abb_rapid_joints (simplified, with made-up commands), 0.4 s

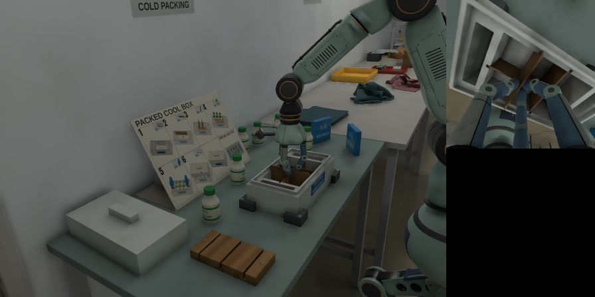R joints -17 7 116 -2 47 108, 365 124 94, -3 3 -100, 0 -100 -3, 5, tips 0 -11 147, 8 6 147, -8 6 147. Torso joints 147. Base. Camera -36 1012 566, 55 -75 -38, -82 -57 -6
MoveAbsJ [-17.3,6.9,116.1,-1.7,47.2,108.4], v10, fine, tool0;
g_MoveTo 5.2;
Set_thumb [0.0,-11.4,147.3];
Set_index [8.1,6.3,146.7];
Set_middle [-7.8,6.4,146.9];
Set_torso [146.9];
Set_base [0.0,0.0,0.0];

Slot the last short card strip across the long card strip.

MoveAbsJ [-17.5,5.1,114.8,-1.7,50.3,108.5], v50, fine, tool0;
g_MoveTo 16.8;
Set_thumb [0.0,-15.9,146.9];
Set_index [13.8,9.2,145.9];
Set_middle [-13.8,8.9,146.4];
